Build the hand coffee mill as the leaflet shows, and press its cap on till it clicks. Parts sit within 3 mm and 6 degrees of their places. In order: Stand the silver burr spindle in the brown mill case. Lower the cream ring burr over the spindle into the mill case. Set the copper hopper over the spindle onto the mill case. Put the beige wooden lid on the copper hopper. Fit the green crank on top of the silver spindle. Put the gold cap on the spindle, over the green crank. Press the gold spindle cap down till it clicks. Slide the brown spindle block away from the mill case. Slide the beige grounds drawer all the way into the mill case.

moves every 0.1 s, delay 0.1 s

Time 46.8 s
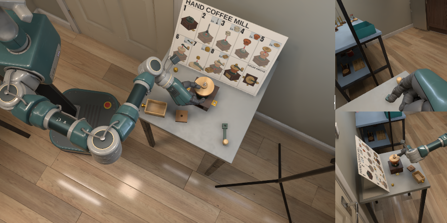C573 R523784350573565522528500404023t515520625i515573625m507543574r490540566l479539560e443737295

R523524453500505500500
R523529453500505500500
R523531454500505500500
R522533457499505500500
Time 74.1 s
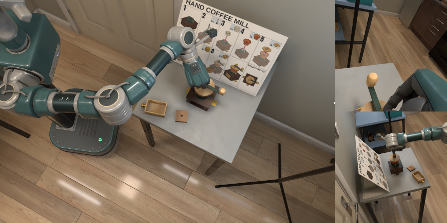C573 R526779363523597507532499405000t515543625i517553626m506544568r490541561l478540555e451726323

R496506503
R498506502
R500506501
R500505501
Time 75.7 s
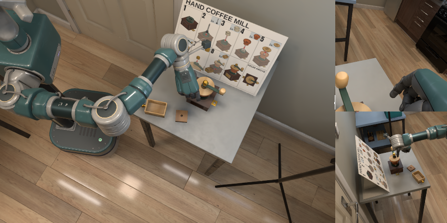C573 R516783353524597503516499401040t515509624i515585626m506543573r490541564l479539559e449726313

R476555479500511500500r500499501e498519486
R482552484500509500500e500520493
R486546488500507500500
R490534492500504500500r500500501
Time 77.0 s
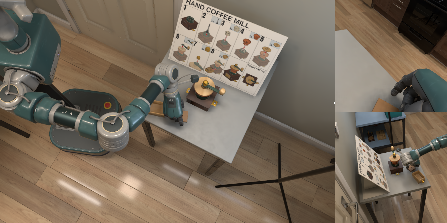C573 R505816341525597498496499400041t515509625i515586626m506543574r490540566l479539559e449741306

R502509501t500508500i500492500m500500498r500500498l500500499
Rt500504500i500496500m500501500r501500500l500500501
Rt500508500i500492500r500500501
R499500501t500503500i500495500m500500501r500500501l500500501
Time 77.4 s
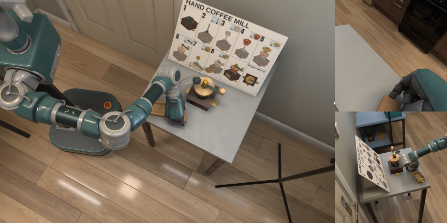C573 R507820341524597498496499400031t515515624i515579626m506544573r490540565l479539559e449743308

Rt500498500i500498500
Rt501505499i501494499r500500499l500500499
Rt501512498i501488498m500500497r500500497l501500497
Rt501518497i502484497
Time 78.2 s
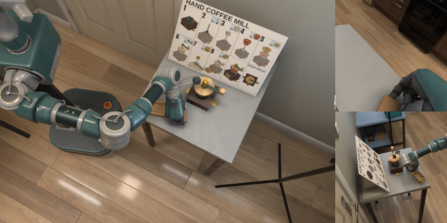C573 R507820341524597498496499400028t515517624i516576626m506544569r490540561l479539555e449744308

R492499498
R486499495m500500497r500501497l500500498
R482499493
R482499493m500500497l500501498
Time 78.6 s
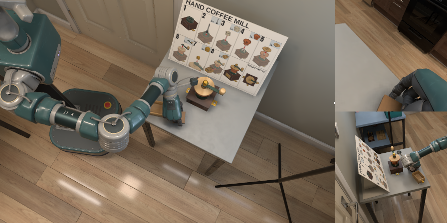C573 R502820339524597498496499400028t515517624i516576626m506544566r491541558l479539553e448743304

R485499495m500501497r499501498
R490499497
R495499499
Rr500502499l500501499
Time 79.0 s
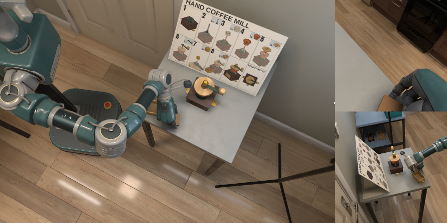C573 R498820337524597498496499400029t515517624i516576626m506545563r490542556l478541552e447742301

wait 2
Rt501509499i501491499r500499500
R499498501t499500500i500499500l500499501
Rt500499500i500501500
Rt500499500i500502500
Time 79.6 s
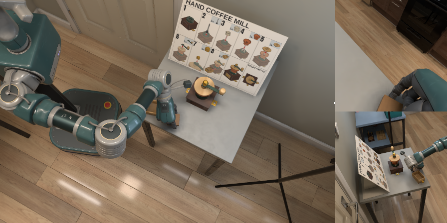C573 R498820337524597498496499400030t515516624i516577626m506545563r490542556l478541551e446742301

Rt500498500i500502500
Rt500497500i500502500
Rt500493500i500507500m500499504r500498502l501499502
Ri499506500m500499506r500499506l501498503
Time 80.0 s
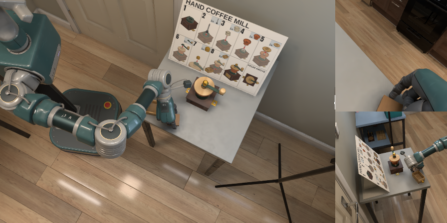C573 R498820337524597498496499400034t515513624i516580626m506545563r490542556l478541552e446742301

R499498501t500496500m500500507r500499505l501499505
R498492501m500500506
R496484502t500496500i500503500m500500505r500500502l501500503
R493475502t500494500i500506500r500500502l500500502
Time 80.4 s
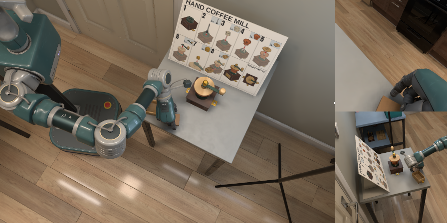C573 R498818337524597498496499400042t515508624i515586626m506544571r490540562l479539557e446741301

R490470503499501498500m500500502r500500502l500500502
R486472506499502494500r500500502e498479499
R480480511498503491500r500500502e500475506
R472488515498505486500r500500502l501500501e502474513
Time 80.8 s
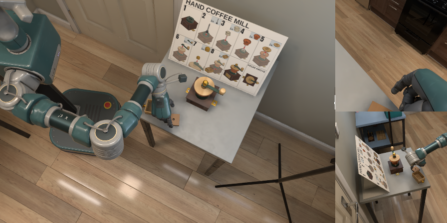C573 R494807338529596497494499400050t515502625i515591626m506544574r490540564l478539559e445735299

R466494518497506483500e505482519
R465498518498507483500e507489523
R467502517498506484500e508494526
R468508517498507483500e510504530
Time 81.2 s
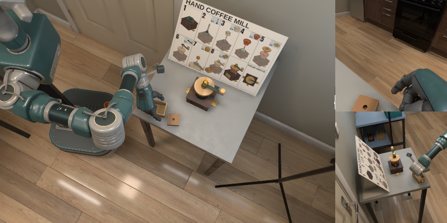C573 R482805345549587491486498401050t515502625i515591626m506544574r490540566l479539560e447727305

R468512517497506483500
R475513514498505487500
R485511509499503492500
R493507503
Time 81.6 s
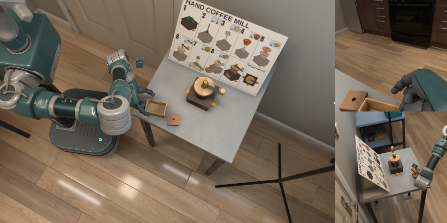C573 R472809350565575484479498402050t515502625i515591626m506544574r490540566l479539560e451731317

R497503501500501499500
hold
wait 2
R500500501i500501500
R504504500t500501500
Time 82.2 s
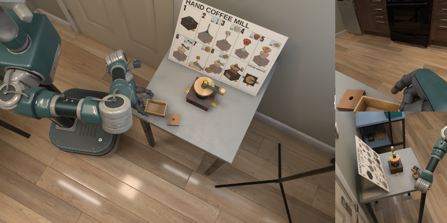C573 R471810351566574484477499403050t515502625i515591626m506544574r490540566l479539560e451733319

R509509499499500499500t501507500i501494500m500500499r500500499l500500499
R511512498t500501500i500500499m500500501r500500501l499500500
R510511499499499498500t500502500i500499500r500500501l500501500
R506507499t500511500i500491500m500500499r500500499l500500499
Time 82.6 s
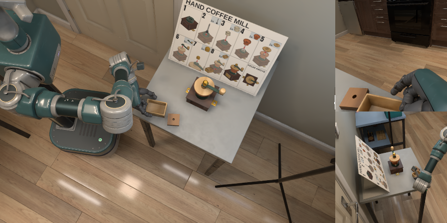C573 R475813350566573483477498403046t515506625i515589625m506544574r490540566l478539559e452735319

R502503501t500505500i500494500m499500500r499500500l501500500
Rt500508500i500491500m499500500r499500500
Rt500502500i500497500
Rt501512499i501488499m501500498r500500498l500500498
Rt501521497i502480497m501500497r501500497
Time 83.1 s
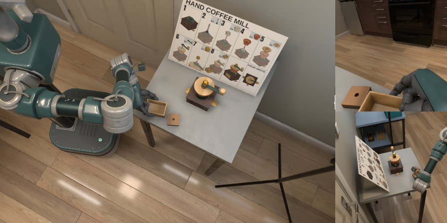C573 R476815350567572483478498402035t515513625i515582626m506544574r489540566l479539559e452736319

Rt501523496i502477496m501500497l501500497
Rt501526495i502474495m500500497r500500497l501501497
Rt502525495m500500497r500500497
Rm500500497r500500497l500500498
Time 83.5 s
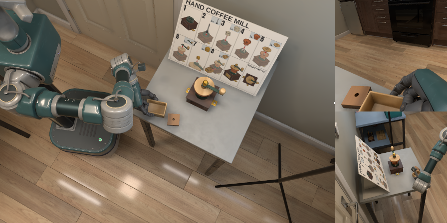C573 R476815350567572483478498402033t515514625i514581625m506544570r490540562l479540556e452736319

Rm500500497r500500497l500500498
R500496500
R500489500m500500497r500501497l500501498
R502483500500498500500
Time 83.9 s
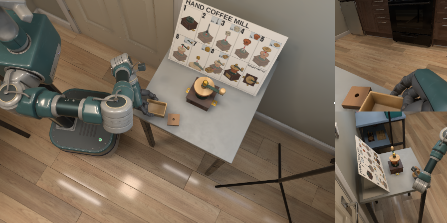C573 R476814350567572483478498402033t515514624i514581625m506544567r490540559l479540553e452735319

R505482499500493500500t501525495m500500497l500501498
R512486496500487501500m500501498r499501499
R518491492500481501500
R523495490500476501500
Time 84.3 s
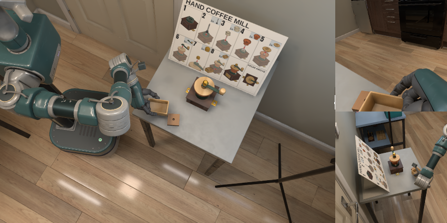C573 R481808348568573494493498400034t515514624i514581625m506545563r490541557l478541551e449727313

R526497489500473501500r500501499l500501500
R527498489499472501500
R527498489499472501500e481490461
R527499489500472502500e476501451
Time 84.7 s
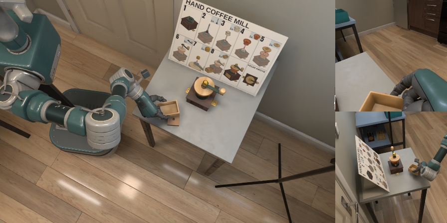C573 R490807345566574516526498403034t515514624i514581625m506545563r490542556l478542551e445721304

R527499489500472502500e472511445
R528499489500472501500e470516448
R528498490500472500500e469518453
R527498490500473500500e471519461
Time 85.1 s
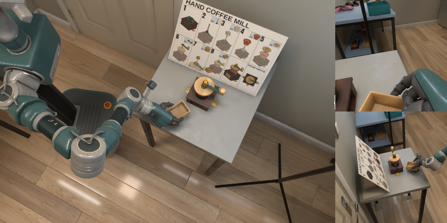C573 R501807341553576539560499420034t515514624i514581625m506545563r490542556l478542551e435723285

R525499491500475501500e476519470
R523501493500478501500e485517482
R522505496500481501500e492517489
R518508499500486500500e499517496
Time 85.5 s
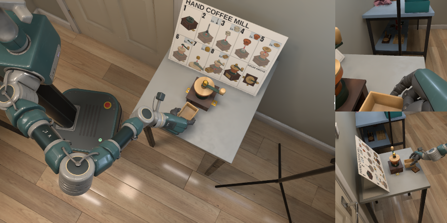C573 R511808338534577554585500447034t515514624i514581625m506545563r490542556l478542551e425731272

R511511502500492500500e502517499
R505511504500496500500
hold
R501501502
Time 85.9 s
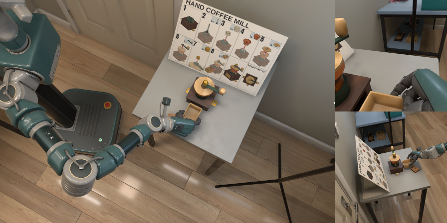C573 R514812338529577557589500454034t515514624i514581625m506545563r490542556l478542551e426735272

Re498506498
R499500501
hold
hold
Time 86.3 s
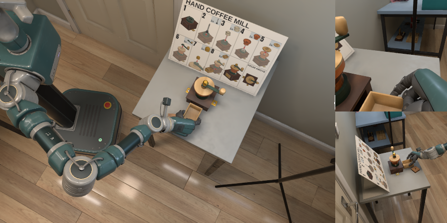C573 R514813339529577557589500454034t515514624i514581625m506545563r490542556l478542551e426737272

hold
hold
hold
R499500502
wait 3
R500499502t500525495i504474495r500501500
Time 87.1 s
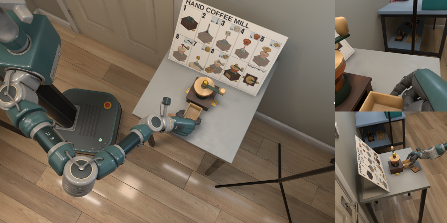C573 R514813339530577557589500454034t515514624i514581625m506545563r490542556l478542551e426737272

R501499504500500499500
R502499506
R502499507e502508501
R502498507500499500500e501507501
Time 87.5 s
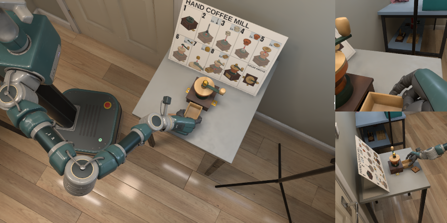C573 R515812340530576557589499454033t513514624i516581625m506545563r490543556l478542551e426738272

R502499506501499500500t504525495e500509499
R502501505502500499500
R502499506
R501502508502500499500t507525495
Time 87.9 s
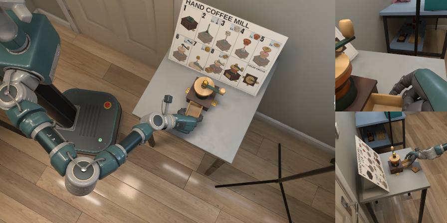C573 R516813342530575558589500454033t510515624i516581625m506545563r490543556l478542551e426742272

R503500509502500499500e502510502
R498499501499500500500t509524496i501474495e499500499
Re499496499
R497498500499500500500
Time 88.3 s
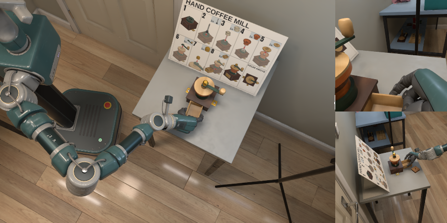C573 R516813342530575558589500454034t513514624i515581625m506545563r490543556l478542551e426743272

hold
hold
hold
R497498501499502501500
R496497499498504501500
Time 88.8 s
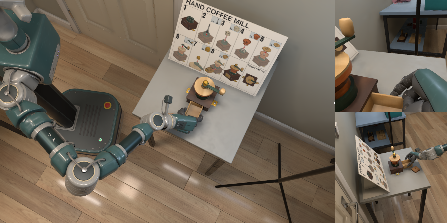C573 R516813342530575558589500455034t514514624i514581625m506545563r490543556l478542551e426742272

R495497497497506502500
R496499496497506502500
hold
hold
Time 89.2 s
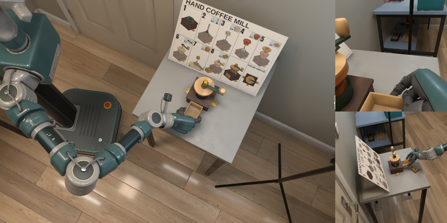C573 R515812340532578554586500449034t516514624i514581625m506545563r490543556l478542551e427741272

hold
R499499501
Rt501526495
R499499500
R499499500
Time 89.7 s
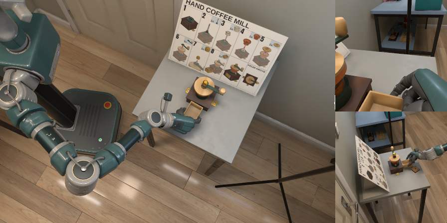C573 R515812340532578553585500448034t517514625i514581625m506545563r490543556l478542551e427741273

hold
Rt500526495
R499499501
hold
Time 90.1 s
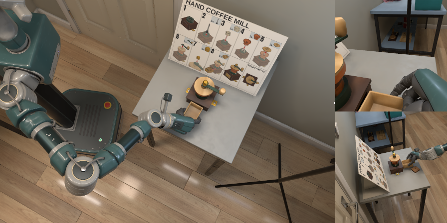C573 R515812340532578553585500448034t516514624i514581625m506545563r490543556l478542551e426741272

R499499501499499500500
R500499503497496499500
R501499504496495499500
R502498506
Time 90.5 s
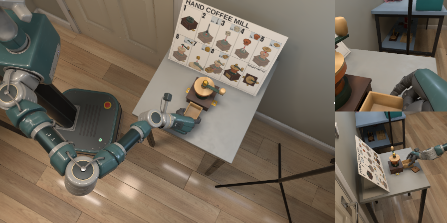C573 R515812340531579553587499450034t515514624i514581625m506545563r490543556l478542551e427740272

R502498506500499499500
R502499506
R502500505502500499500
R502500507502500499500
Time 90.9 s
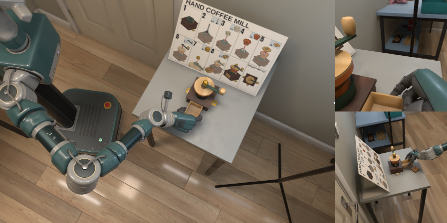C573 R516812342531580552588497452034t514514624i514581625m506545563r490543556l478542551e428740274

R502500508502500499500
R499499501500500500500
R498498501
R498498501
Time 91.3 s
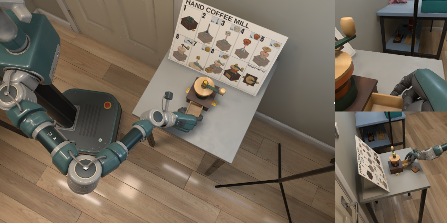C573 R516812342531578554588498452034t512514624i514581625m506545563r490543556l478542551e428741274

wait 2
Rt505525495
hold
R498499501500501499500
R497500499500503500500
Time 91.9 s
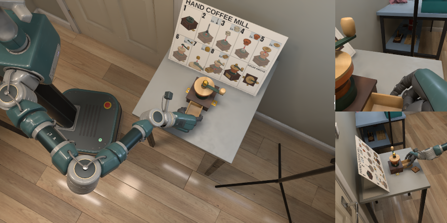C573 R516812342531579553588498452034t513514624i514581625m506545563r490543556l478542551e428741274

R496500497501504501500
R496501496501504501500
R496501497501503501500
R497500499
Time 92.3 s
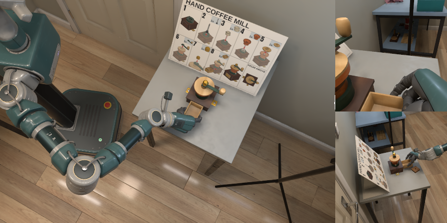C573 R515812341532578553586499449034t515514624i514581625m506545563r490543556l478542551e427741273

hold
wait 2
R500499501
R501499502498498499500
R502499504497496499500
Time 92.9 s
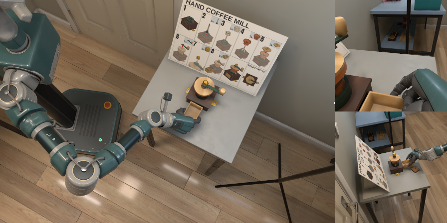C573 R515812340533578553585500447034t515514624i514581625m506545563r490543556l478542551e426741272

R502498505
R501498506
R501499506501500499500
R502500506502500499500
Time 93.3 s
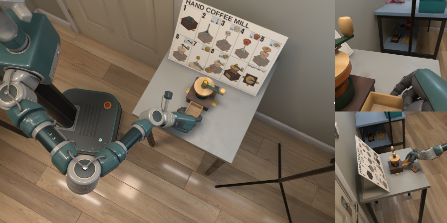C573 R516812341531579552587498451034t515514624i514581625m506545563r490543556l478542551e428741274

R502501506502500499500
R502500507502500499500
R501500507
R501500506502500499500
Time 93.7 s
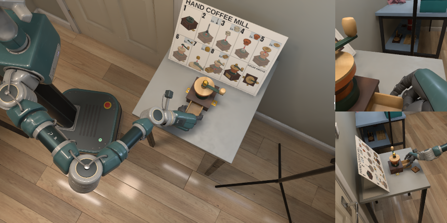C573 R517812344532578554587498451034t515514624i514581625m506545563r490543556l478542551e428743274

R501500506
R502500506
R503499507
R502499507
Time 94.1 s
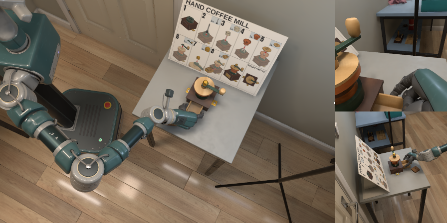C573 R518813346533576555587498451034t515514624i514581625m506545563r490543556l478542551e429744275

R502499507
R502499506
R502499507
R502499506
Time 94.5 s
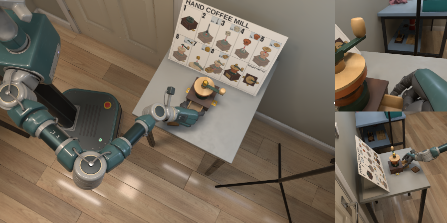C573 R519813348533576555587498451034t515514624i514581625m506545563r490543556l478542551e431744277

R501500505
hold
hold
Rt501514498i502485498
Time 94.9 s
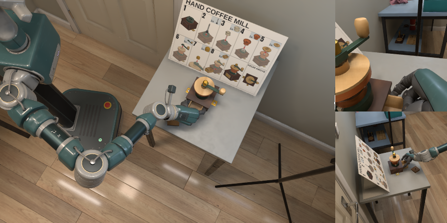C573 R520813349533576555587498451034t514514624i514581625m506545563r490543556l478542551e432745278

Rt500501500i500499500
Rt500499500i500501500
R499500500500500499500t501499500i500501500
R496501495t501498500i500501500
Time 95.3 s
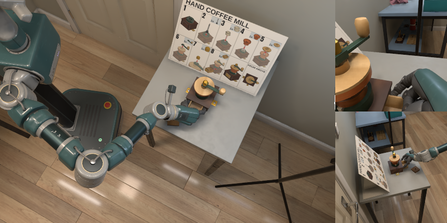C573 R520813350533576555587498451037t514512624i514583625m506545563r490543556l478542551e432745278

R492502488t501498500i500502500
R488503480t500492500i500507500m500499504r500499502l500499501e487497486
R486504475t500493500m500500506r500500504l501498505e483497483
R488503478t500496500i500503500m500500506r500499504l500499503
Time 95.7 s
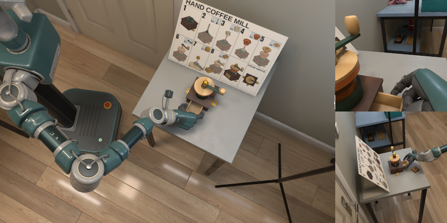C573 R517814344534576556587498451044t514507624i514588625m506544565r490542557l478541552e429745275

R491502484t501504500i501497500m500500508r500498508l501498507
R494502492t501511500i501491500m500499506
R497502497t500512500i500488500
R498501499t500511500i500488500
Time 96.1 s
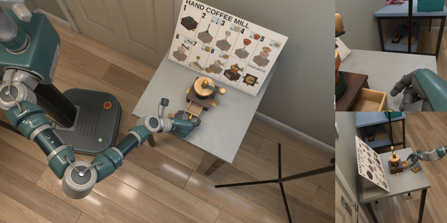C573 R514815338534576556587498451037t515512624i515583625m506544574r490540565l479539559e424745270

Rt500501500i500496500
R499500500t500505499i501494499m500500499r500500499l500500499
Rt500499500i500498500m499500500r500499500l501500500
Rt500503500i500496500r500499500l501500500
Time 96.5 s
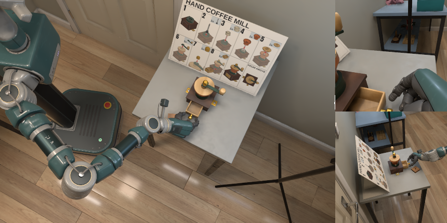C573 R514815337534576556587498451025t515519624i515574625m506543574r490540566l479539559e423745270

Rt500501500i500499500r500500501l500500501
Rt501512498i501489498m500500498r500501498l500501499
Rt500502500i500499500m501500500r500501500l500501500
R500499503t500504500i500496500
R502499506t499497501i499504501r500500501l500499501
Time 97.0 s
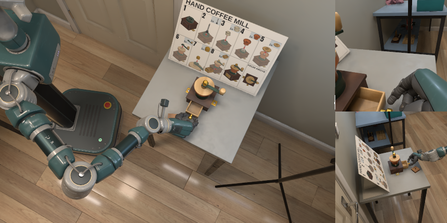C573 R514815337534576556587498451015t516526623i516567624m506543573r490540565l479540559e423745270

R504499511
R507500515
R508500519
R509500520t500499500
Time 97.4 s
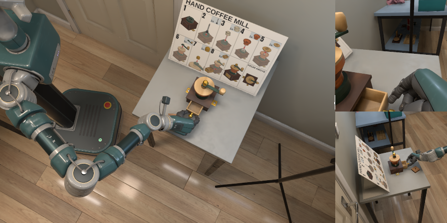C573 R515815341533576556587498451019t515523624i515571625m507543574r490540566l479539560e426746272

R508499519
R508499516500500500500
R506499512
R504499510
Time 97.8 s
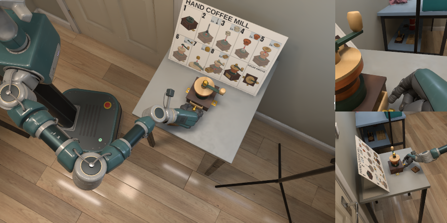C573 R519816348533576556587498451020t515522624i515571625m507543574r490540566l479539560e431747277

R502499506
hold
hold
R496498496t501497500i500503500
